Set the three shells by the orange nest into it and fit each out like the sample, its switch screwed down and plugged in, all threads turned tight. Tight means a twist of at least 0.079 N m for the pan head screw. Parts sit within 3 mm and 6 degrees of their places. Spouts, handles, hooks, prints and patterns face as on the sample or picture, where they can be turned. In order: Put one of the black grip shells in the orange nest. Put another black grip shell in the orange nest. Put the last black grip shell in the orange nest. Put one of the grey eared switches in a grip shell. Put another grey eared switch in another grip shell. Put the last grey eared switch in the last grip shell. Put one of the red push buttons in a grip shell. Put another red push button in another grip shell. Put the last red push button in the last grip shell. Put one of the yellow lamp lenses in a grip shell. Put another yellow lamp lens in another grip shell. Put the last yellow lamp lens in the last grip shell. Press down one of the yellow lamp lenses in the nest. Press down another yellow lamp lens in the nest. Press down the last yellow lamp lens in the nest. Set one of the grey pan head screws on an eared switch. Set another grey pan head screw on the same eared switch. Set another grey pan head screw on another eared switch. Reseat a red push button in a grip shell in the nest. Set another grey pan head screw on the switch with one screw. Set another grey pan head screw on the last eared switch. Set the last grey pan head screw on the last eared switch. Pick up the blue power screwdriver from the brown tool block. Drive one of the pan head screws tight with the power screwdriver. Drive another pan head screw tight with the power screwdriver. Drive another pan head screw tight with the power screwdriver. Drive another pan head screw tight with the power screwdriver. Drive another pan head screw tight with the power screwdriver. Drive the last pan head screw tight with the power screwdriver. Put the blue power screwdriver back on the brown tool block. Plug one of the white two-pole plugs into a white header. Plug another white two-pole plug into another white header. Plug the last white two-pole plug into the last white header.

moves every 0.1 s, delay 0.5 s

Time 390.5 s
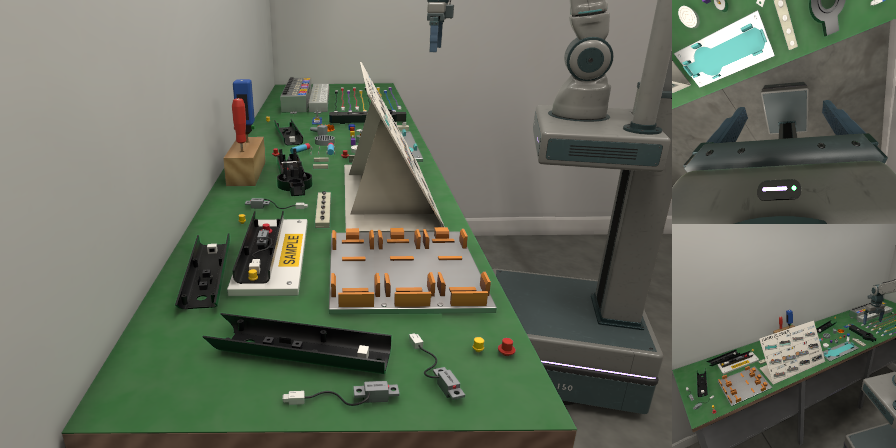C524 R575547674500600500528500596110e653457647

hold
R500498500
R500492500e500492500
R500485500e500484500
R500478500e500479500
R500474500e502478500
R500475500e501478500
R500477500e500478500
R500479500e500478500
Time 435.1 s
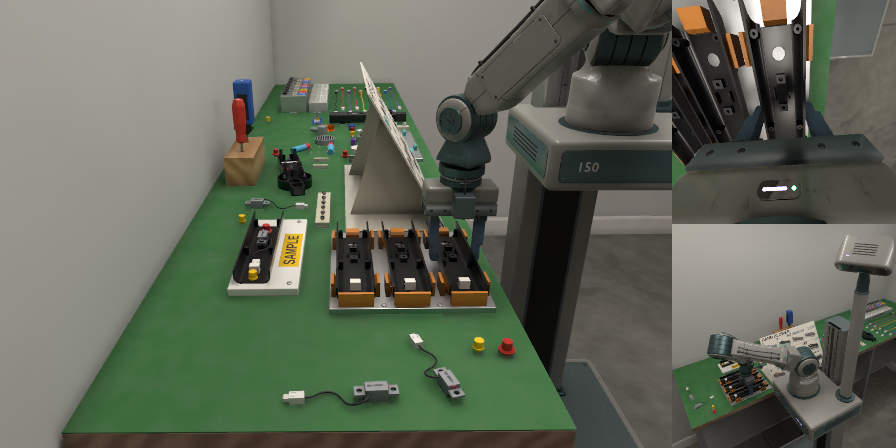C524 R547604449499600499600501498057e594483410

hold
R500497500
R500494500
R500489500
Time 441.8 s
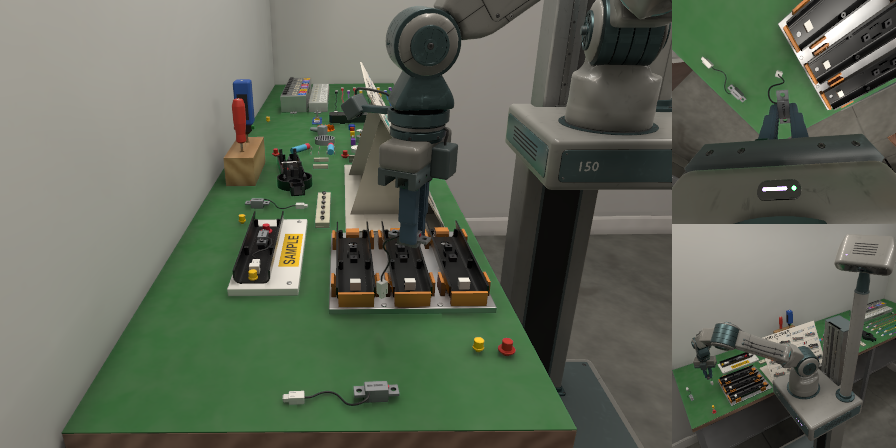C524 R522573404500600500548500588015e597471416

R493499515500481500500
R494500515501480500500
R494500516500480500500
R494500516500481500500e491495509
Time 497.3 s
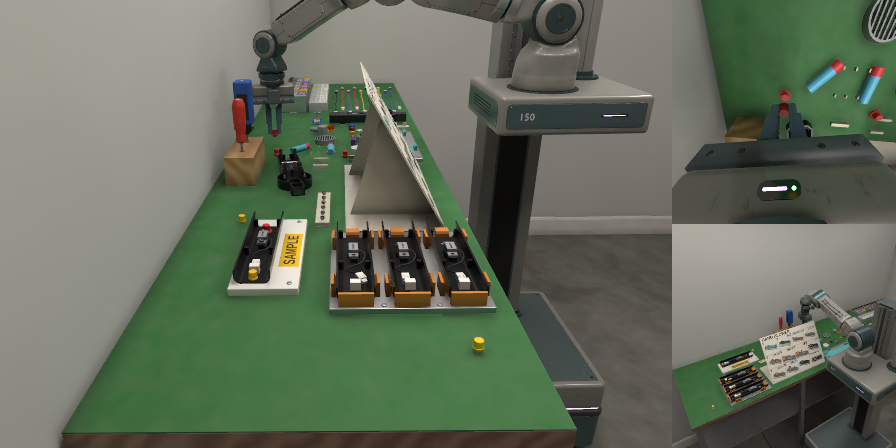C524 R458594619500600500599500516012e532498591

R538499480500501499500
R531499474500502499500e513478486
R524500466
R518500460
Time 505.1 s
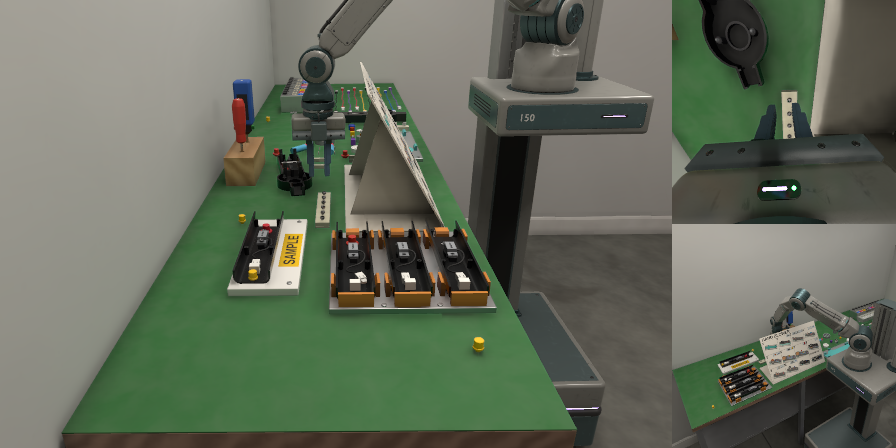C524 R490596537500600500600501505022e554477538

R501500557
R500499558500499500500
R499499557500498500500
R497500555
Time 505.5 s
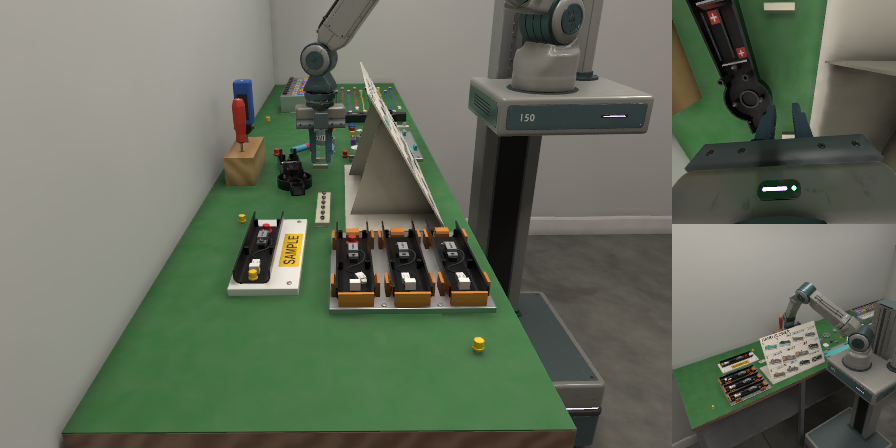C524 R491596562499600499600501507022e549472552

R492501550500499500500
R486500544500499500500
R478500537500498500500
R471500530
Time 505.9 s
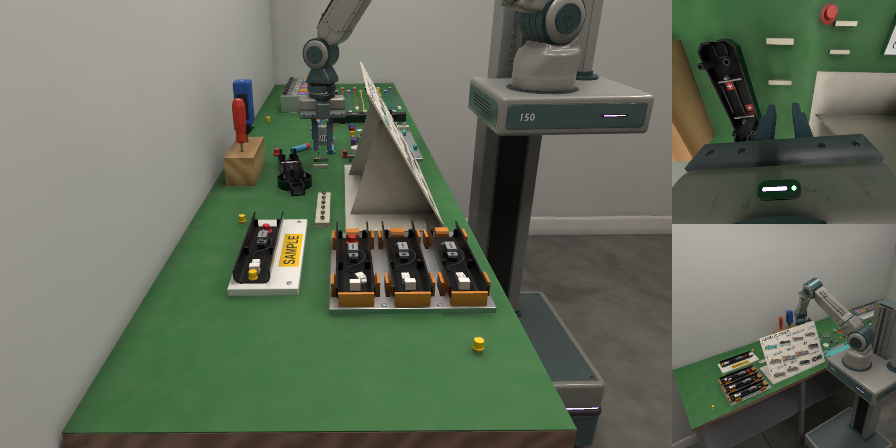C524 R491596586499600500600501509022e545470567

R463500522501498500500
R456500515
R452501509500499500500
R452504505500499500500
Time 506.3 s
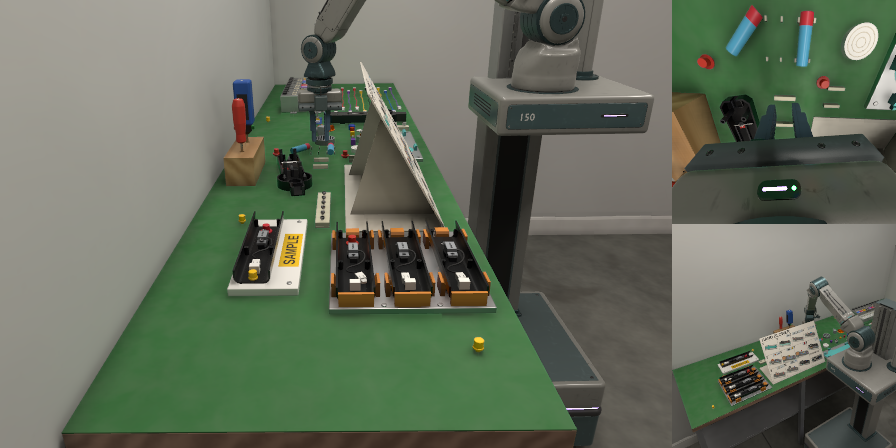C524 R489596607499600500599501511022e542473581

R463507502
R481511500500499501500
R494510500
hold
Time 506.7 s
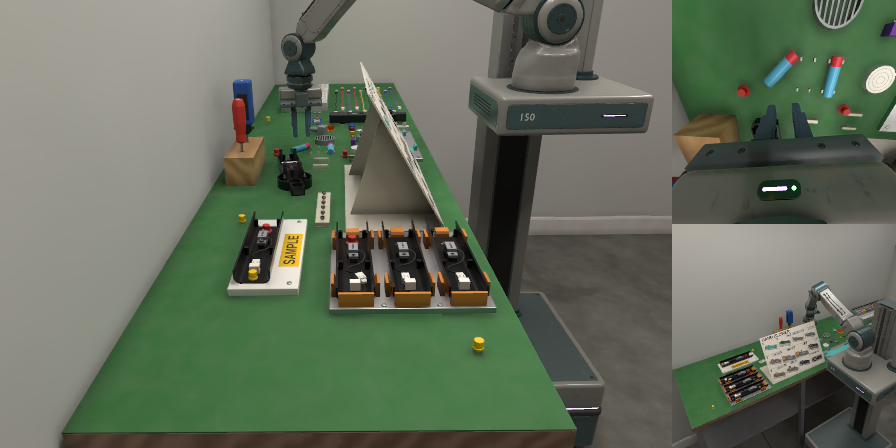C524 R474596618500600500599500514022e536484587

hold
R500500500
R500500500
R500503500
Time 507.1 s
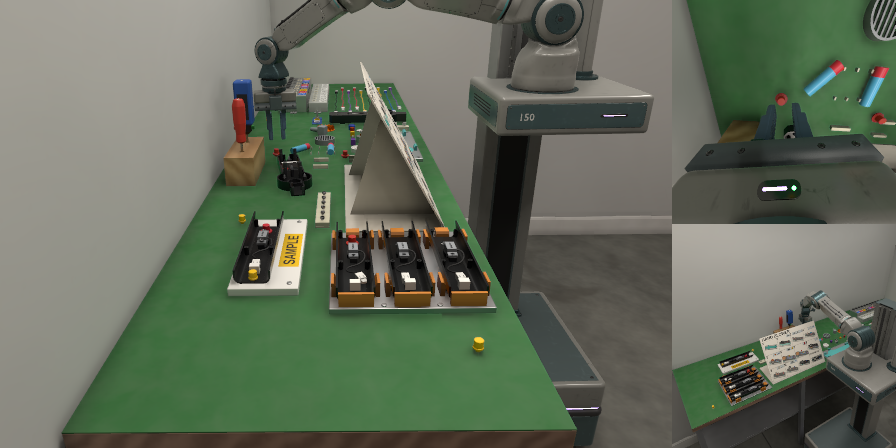C524 R459599620501600500599499515022e532500591

R499507499
R499511500
R499514500
R500514500
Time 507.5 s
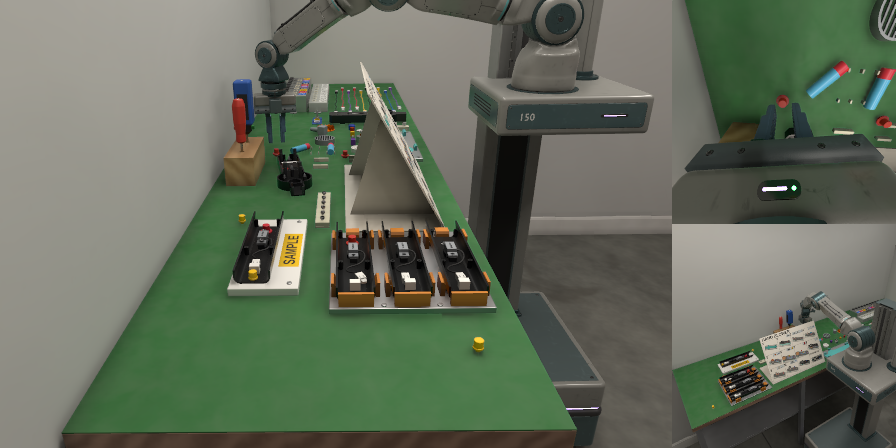C524 R459600620500600500599500515022e531501591

R500512500
R500507500
hold
hold
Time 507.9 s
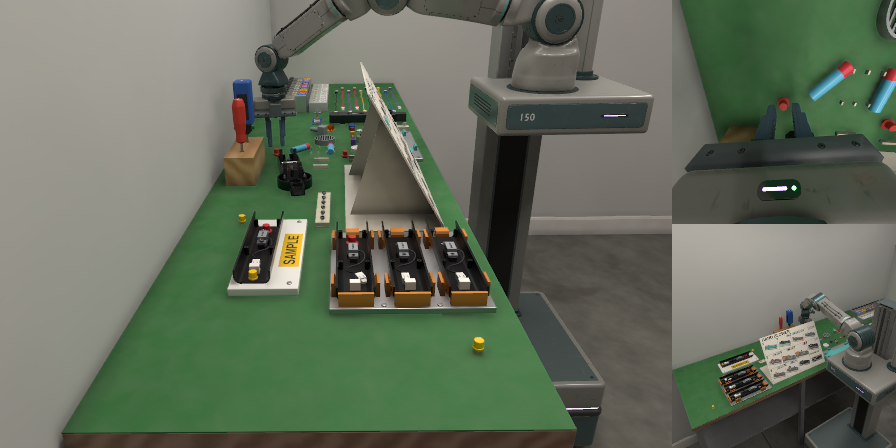C524 R458604619500600500599500515022e531503592

R500500500500499500478
R500500500
hold
hold
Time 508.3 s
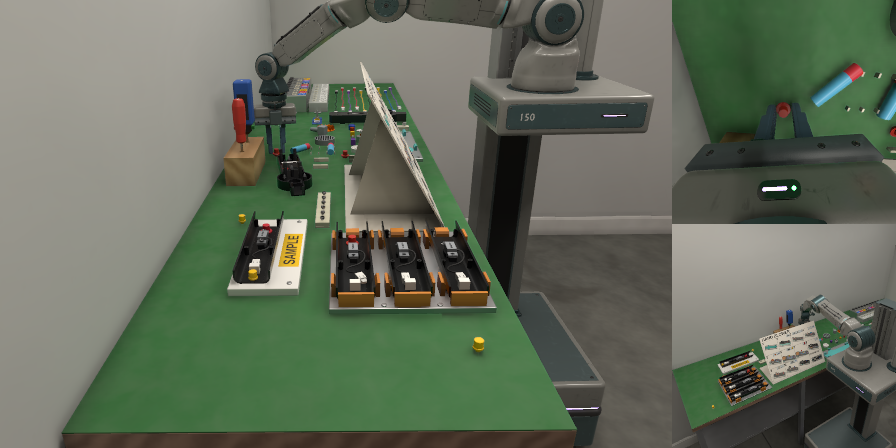C524 R458608619500600500599500515022e531507592

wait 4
R500499499
hold
hold
hold
R500492500
R501484500
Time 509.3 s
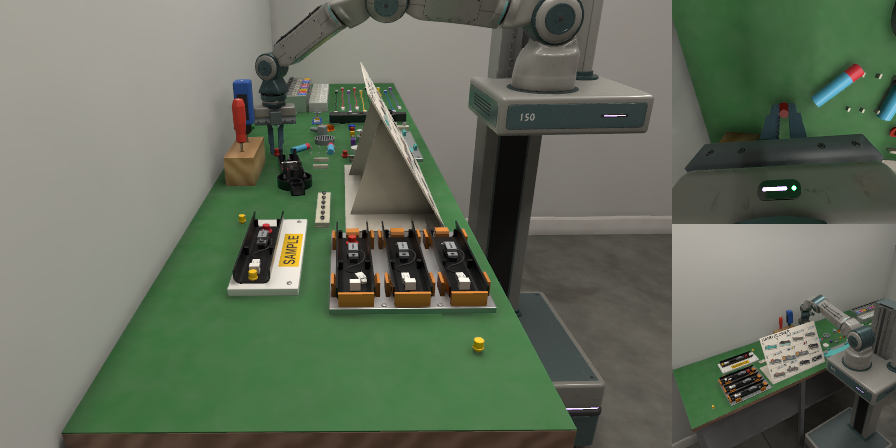C524 R458608619500600500599500516012e531507592

R505476500
R510474500
R519476499500501500500
R528482498
R539488498500501500500
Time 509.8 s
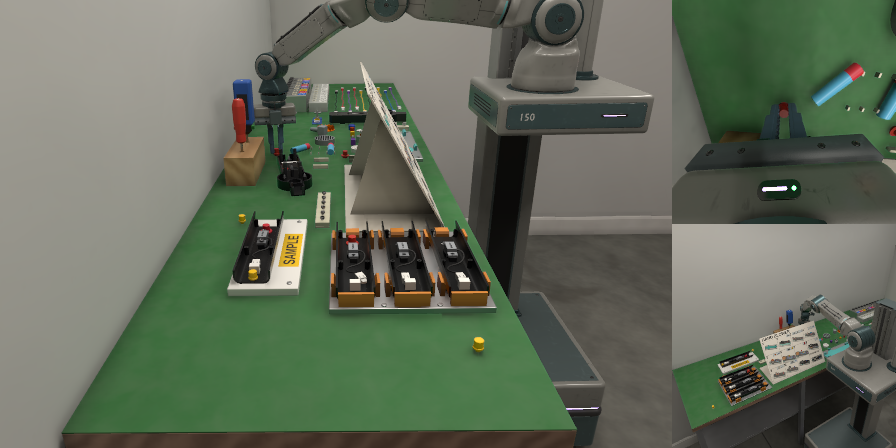C524 R458607619500600500599500516012e531506592

R546494496500501499500
R547497491500502499500
R543499484
R533500473
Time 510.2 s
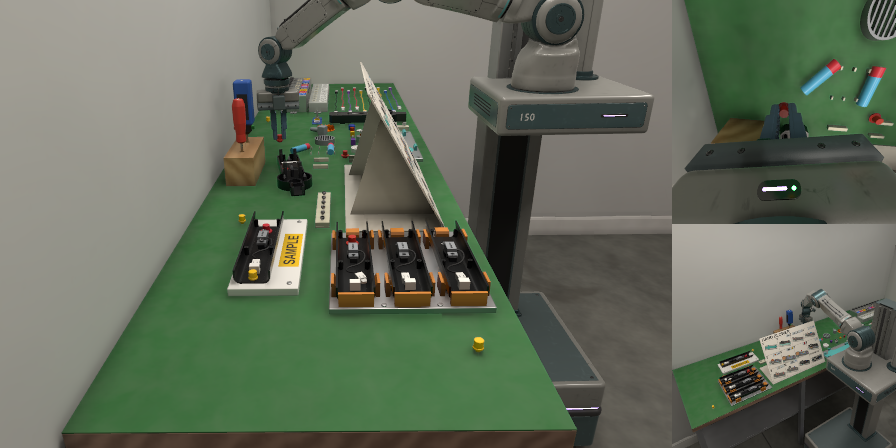C524 R462597619499600500599501516012e533494590

R524500465500501500500
R513500455500502500500
R506500448
R502500444500501499500
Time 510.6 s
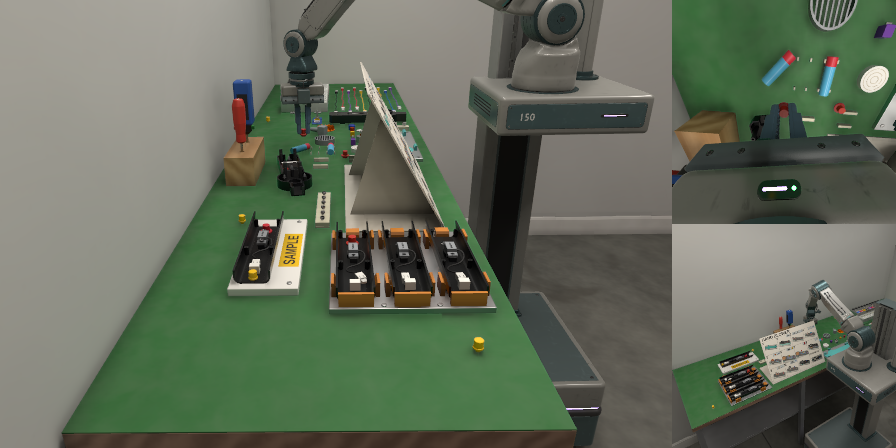C524 R480594617499600500599501514012e539478586

R500500443500501499500
R500500442500501500500
R500500442500502500500
R500500443e509504470
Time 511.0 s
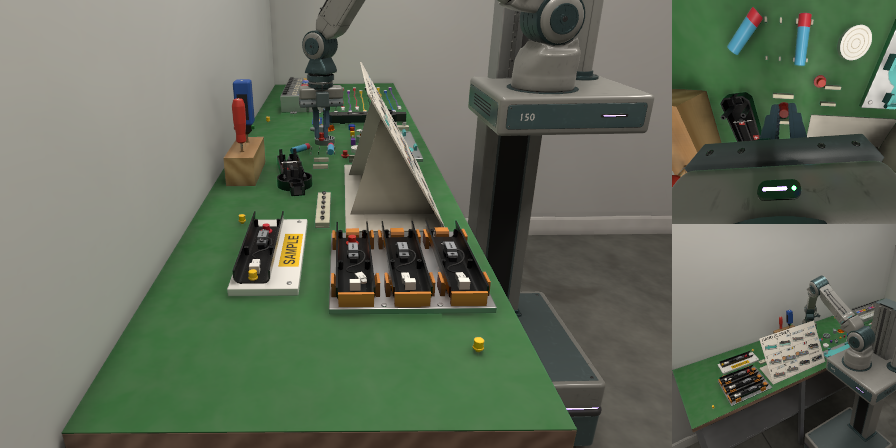C524 R490594603499600500599501512012e544470577

R500500443499501500500
R500500443499501500500
R500500442
R500500442500502500500
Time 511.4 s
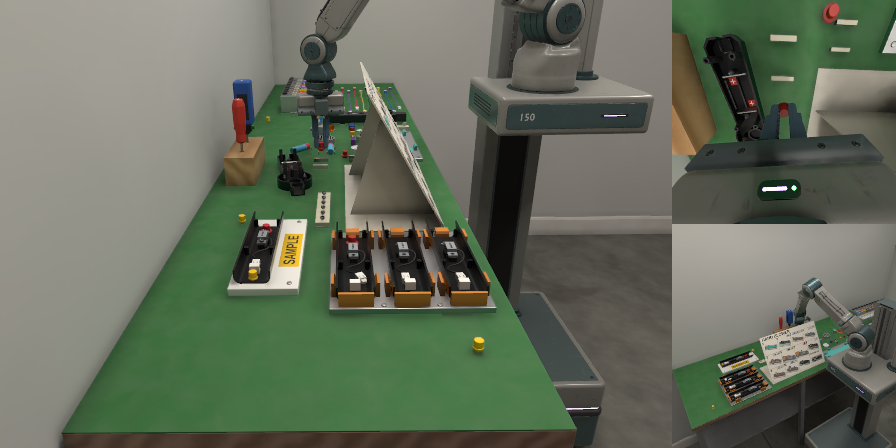C524 R490594579500600500599500510012e547470561

R500500443
R500500443500501501500
R500500443500501501500
R500500442
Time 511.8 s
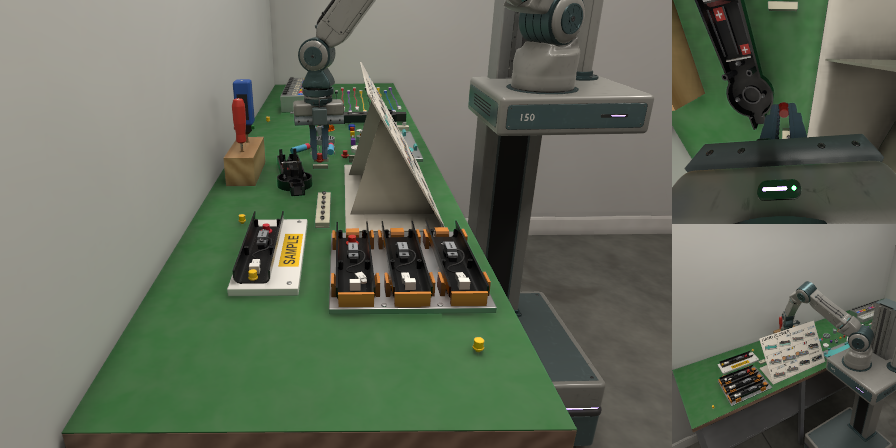C524 R490594555500600500600500508012e551472549

R500500443500501500500
R500500443500502500500
R500500443
R501500444499501500500
